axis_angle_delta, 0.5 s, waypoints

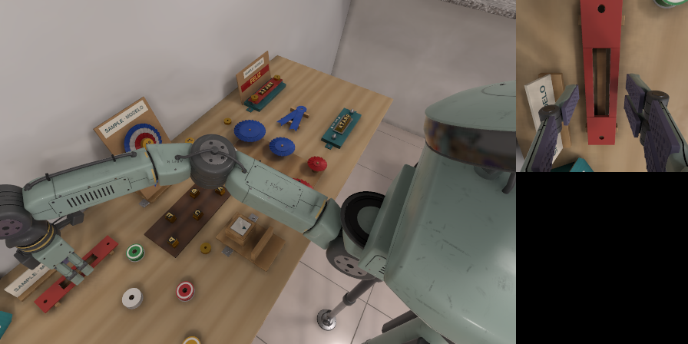R 766 353 910, 0 0 -100, -100 4 0, 53. Base. Camera 293 351 1586, 30 -55 -78, -85 -52 4

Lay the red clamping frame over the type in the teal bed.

position: 0.0 0.0 -2.7; rotation: 0.58 -0.77 0.27 0.1
base: 0.0 0.0 0.0
